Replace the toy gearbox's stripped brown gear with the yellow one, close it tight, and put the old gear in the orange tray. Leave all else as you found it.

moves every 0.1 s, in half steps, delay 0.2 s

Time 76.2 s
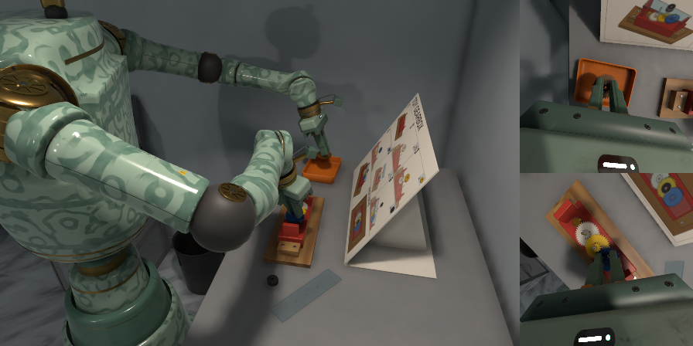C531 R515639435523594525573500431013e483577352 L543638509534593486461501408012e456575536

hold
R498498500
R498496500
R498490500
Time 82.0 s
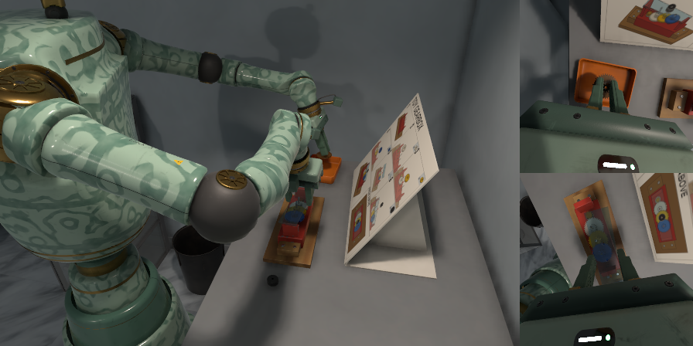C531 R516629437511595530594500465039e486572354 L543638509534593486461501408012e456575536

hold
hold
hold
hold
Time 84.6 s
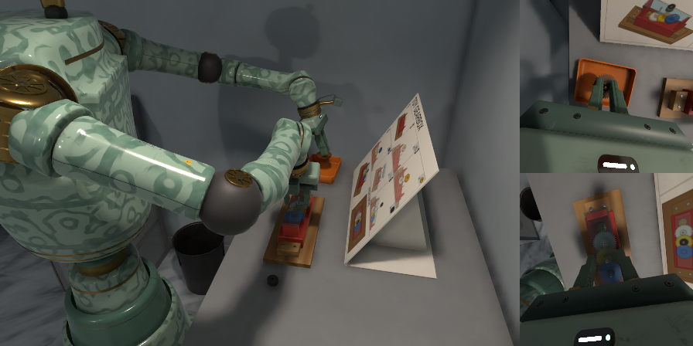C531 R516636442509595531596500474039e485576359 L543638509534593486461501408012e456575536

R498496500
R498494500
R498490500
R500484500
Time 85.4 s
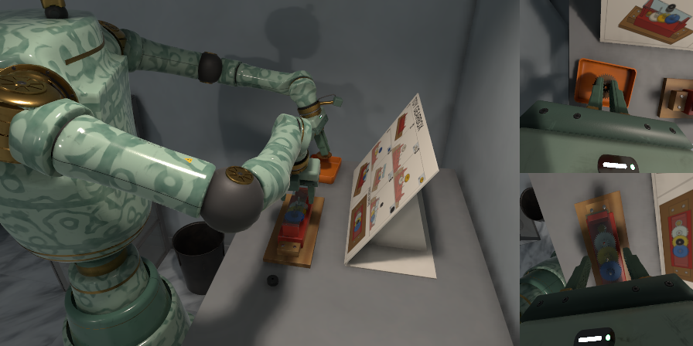C531 R516633442509595530596500472052e486573358 L543638509534593486461501408012e456575536

R470492420488534511495e495470444
R466502407488534511500
R464512401488534511494
R465524403488534511500
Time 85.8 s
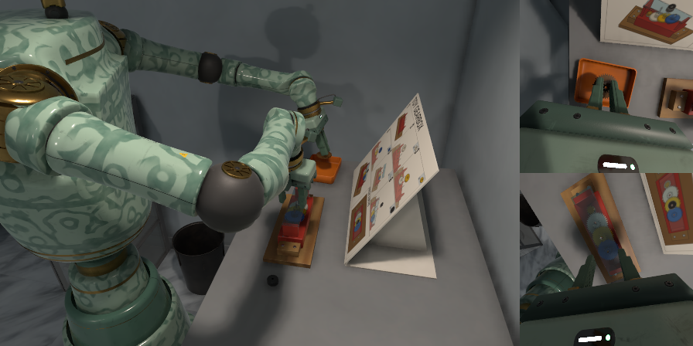C531 R511630428509598520586502448042e485567347 L543638509534593486461500408012e456575536

R464536409488534511500
R467550417488534511500
R471556422488534511500
R473550436485532509500
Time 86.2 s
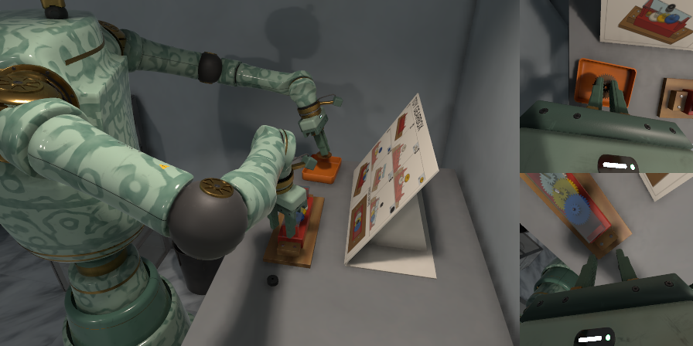C531 R504636408506599510569503428036e479568334 L543638509534593486461501408012e456575536

R478540451487530509500
R489522474493520505500
hold
hold
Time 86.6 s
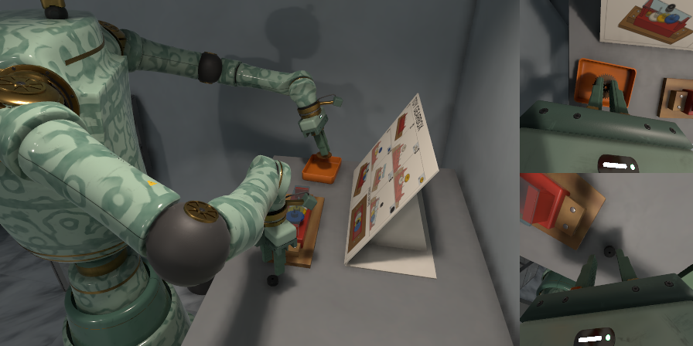C531 R499647395500600500549500413036e476570330 L543638509534593486461501408012e456575536

hold
R500512500
R500524502
R498526502
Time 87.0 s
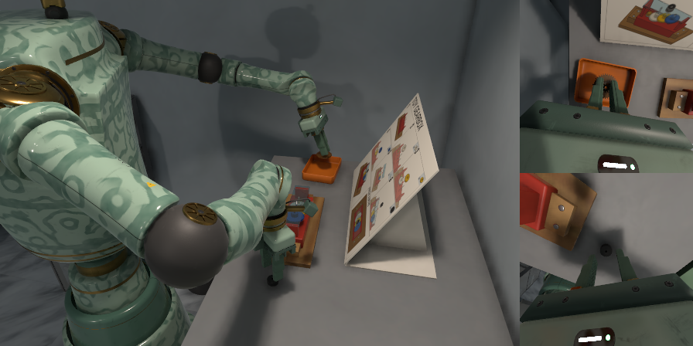C531 R499648395500600500549500413036e476570330 L543638509534593486461501408012e456575536

R498522500
R498518500
R498514500
hold
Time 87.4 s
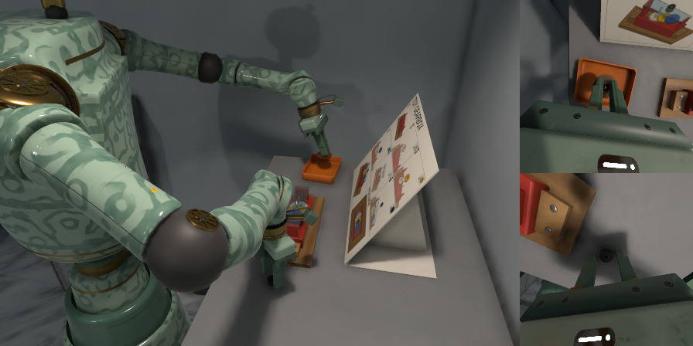C531 R499653395500600500549500413036e476573332 L543638509534593486461501408012e456575536

R500502500
hold
R500498500500500500464
hold
hold
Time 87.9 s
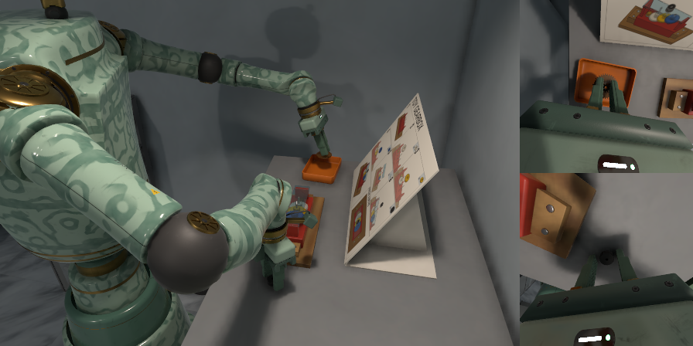C531 R499654395500600500549500413036e475574332 L543638509534593486461501408012e456575536

hold
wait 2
R498486498
R500472502
R505466515500494500500
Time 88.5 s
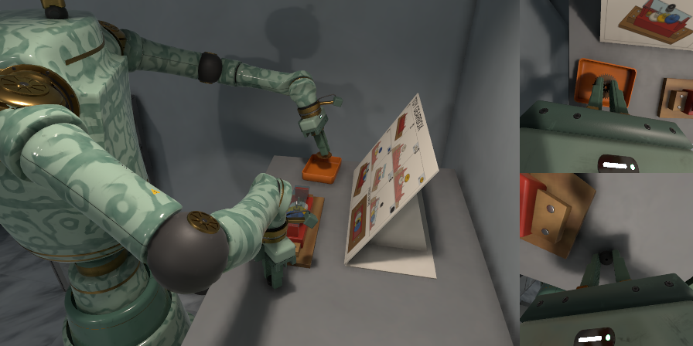C531 R499654395500600500549500413023e475573331 L543638509534593486461501408012e456575536

R510464531500486500500
R517452548500484500500
R522440561500484500500
R526434570500484500500
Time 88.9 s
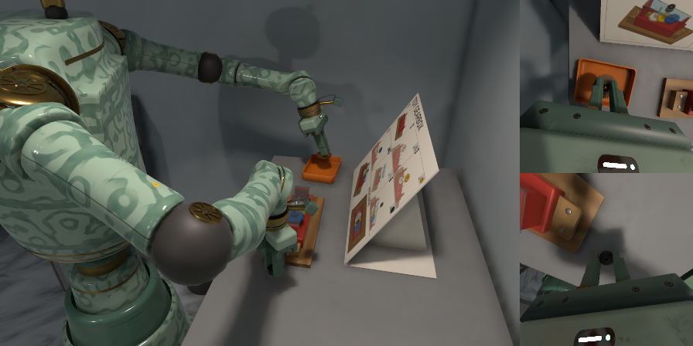C531 R501646400500600500555500416023e479570336 L543638509534593487461501408012e456575536

R527436574500484500500
R528446580500484500500
R531458588500484500500
R534476593500484500500
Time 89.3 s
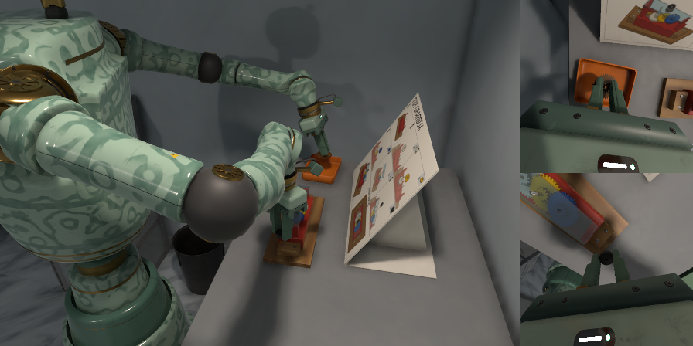C531 R507632415500600500565500424023e487563350 L543638509534593487461501408012e456575536

R534496591500484500500
R527510578502484498500
R519518557502484498500
R510514529
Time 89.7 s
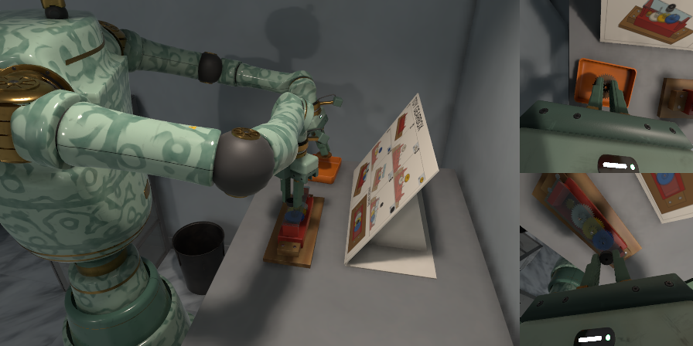C531 R514629437499600499575500434023e490564370 L543638509534593486461501408012e456575536

R503504507
hold
hold
hold
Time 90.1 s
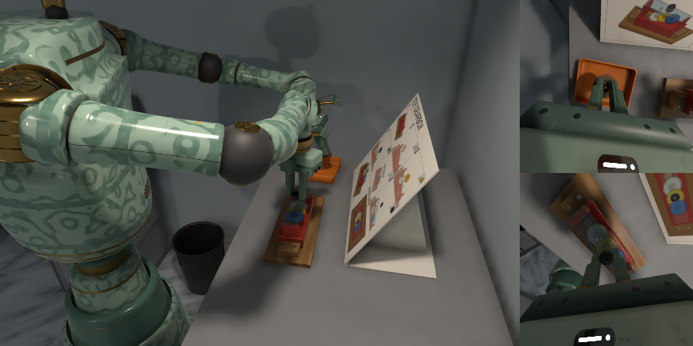C531 R516631441500600499577500437023e490565375 L543638509534593486461501408012e456575536

hold
R498502500
R498506500
R498508500502500500500
R498508498
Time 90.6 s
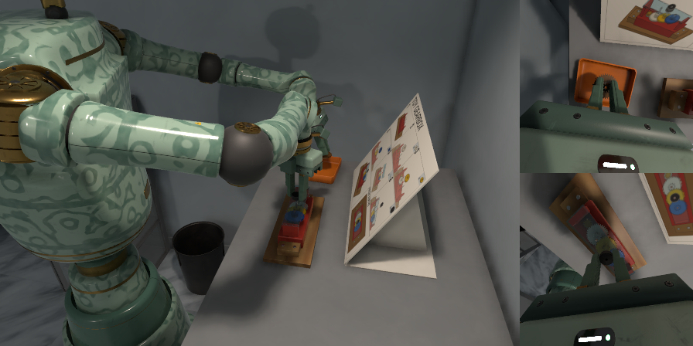C531 R516632441500600499577500437023e490566375 L543638509534593486461501408012e456575536

R500508498
R500508500
R498508500
R498508500
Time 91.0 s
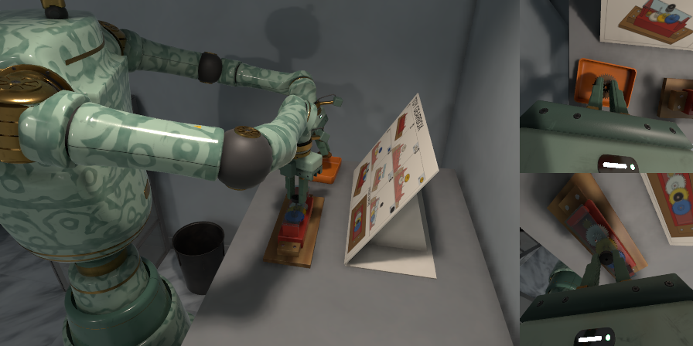C531 R516634441500600500577500437023e489567374 L543638509534593486461501408012e456575536

R498506500
hold
hold
R498506498500544500500
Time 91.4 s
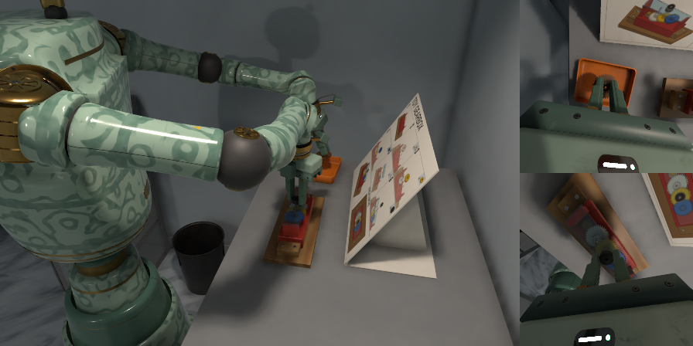C531 R516634441500600500577500437023e489567375 L543638509534593486461501408012e456575536

R498506498500590500500e504486501
R498508498500606500500
R498508500498606500500
R498508500498606500500
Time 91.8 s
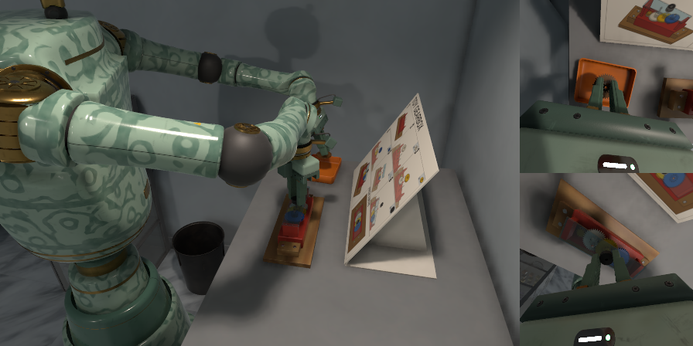C531 R516634441500600501534500406023e490565375 L543638509534593486461501408012e456575536

R498508500500608500500
R498508500500608500500
R498508500500606500500e503482506
R498508500500606500500
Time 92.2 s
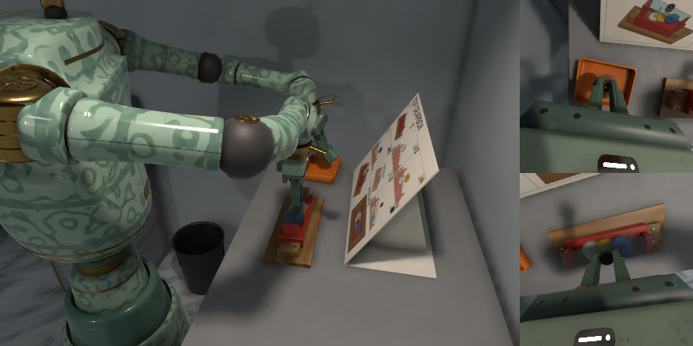C531 R516634441500600500456500410023e490562375 L543638509534593486461501408012e456575536

R498508500500608500500
R498508500500608500500
R498508502500608500500
R498508502500608500500
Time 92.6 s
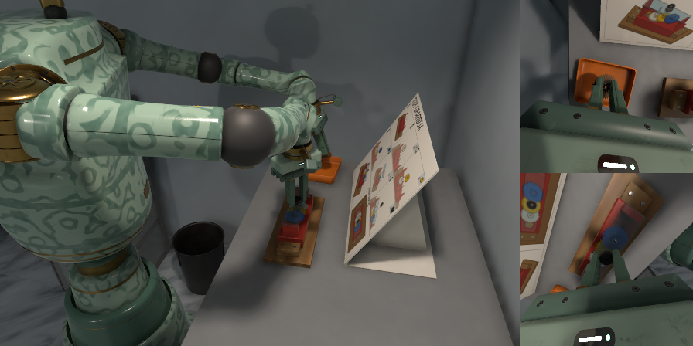C531 R516634441500600500402500479023e491558376 L543638509534593486461501408012e456575536

R498508502500608500500e502480510
R500508502500608500500
R500508502500606500500
R500508500500606500500
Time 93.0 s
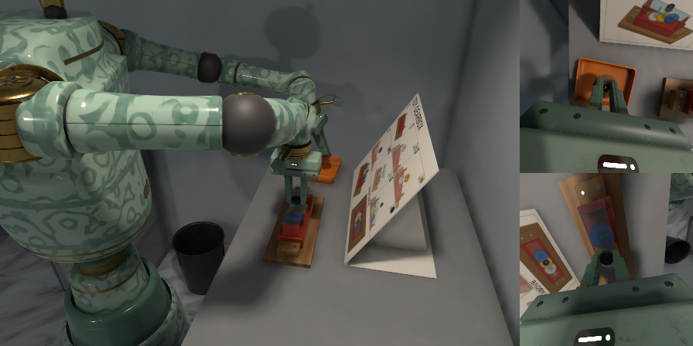C531 R515634441500600500412500548023e492553378 L543638509534593486461501408012e456575536

R500508500500608500500
R500508500500608500500e501480514
R502508500500600500500e499478515
R502508500500562500500
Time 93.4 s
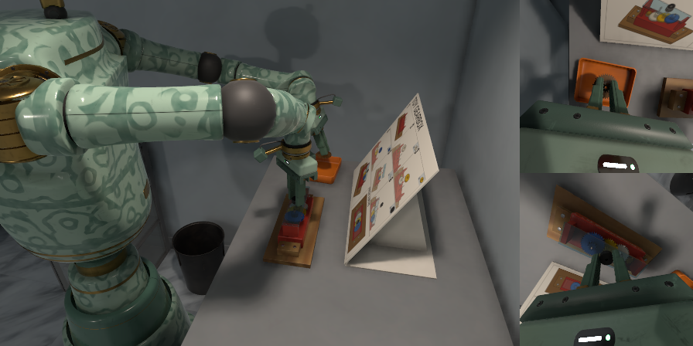C531 R515634441500600500474500597023e492549380 L543638509534593486461501408012e456575536

R502508500500522500500
hold
hold
R502500500
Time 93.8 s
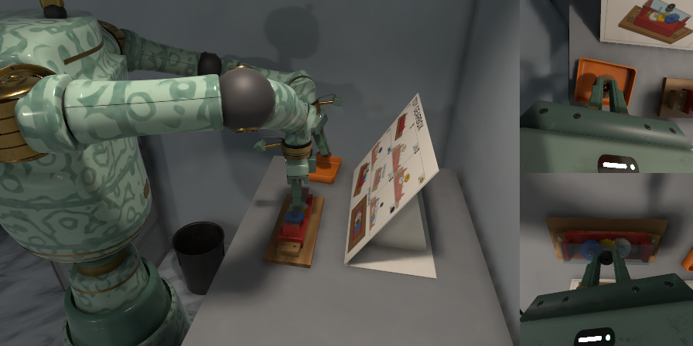C531 R515634441500600500502500600023e492547381 L543638509534593486461501408012e456575536

hold
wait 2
R500500500
hold
hold
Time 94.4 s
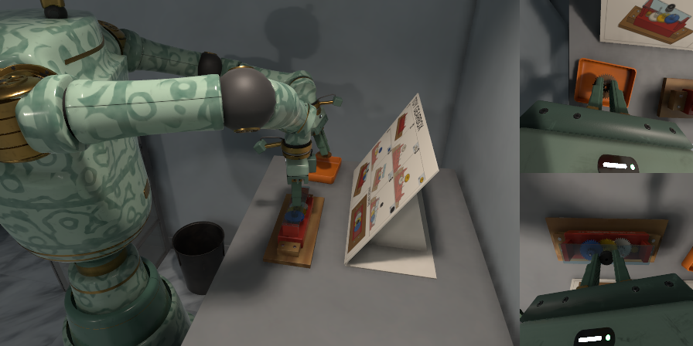C531 R515634441500600500502500600023e492547381 L543638509534593486461501408012e456575536

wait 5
R500502500500482500522
R502506500500458500500
R502506500500428500500
R500502500502404500500
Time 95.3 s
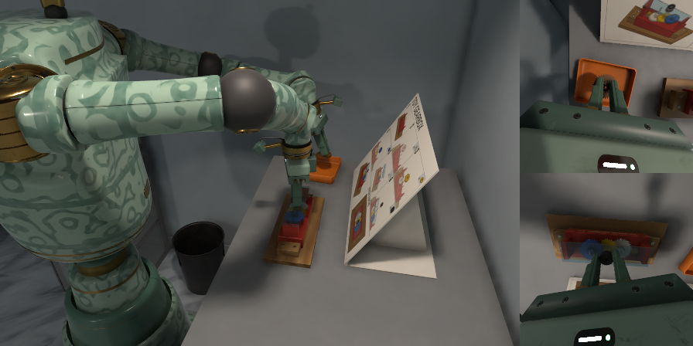C531 R516635441500600500486500599045e492548381 L543638509534593486461501408012e456575536

R498500498502392500500
R498498498500390500500e498516492
R498498500500392500500
R500498500500392500500
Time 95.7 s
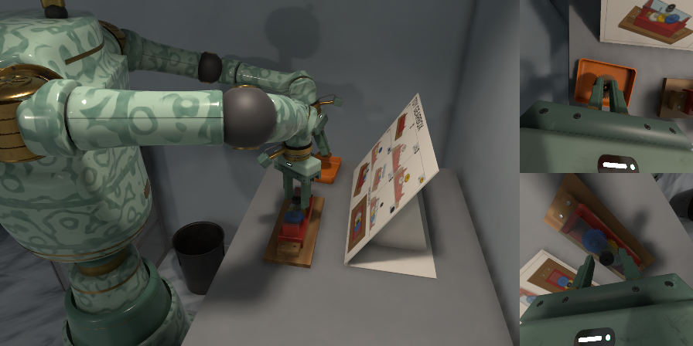C531 R516635441500600500421500561045e492553378 L543638509534593486461501408012e456575536

R500500500502390500500
R500498500502390500500
R498498500500392500500e499514496
R498500500500392498500
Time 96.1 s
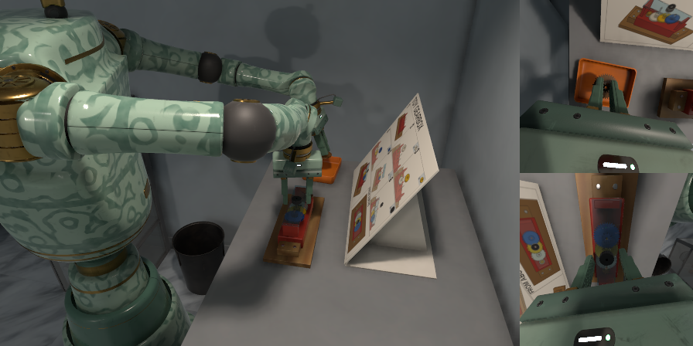C531 R516635441500600500402500482045e491558376 L543638509534593486461501408012e456575536

R498500500502390500500
R500498500500390500500
R500500500500392500500
R498500500500392500500e496512499
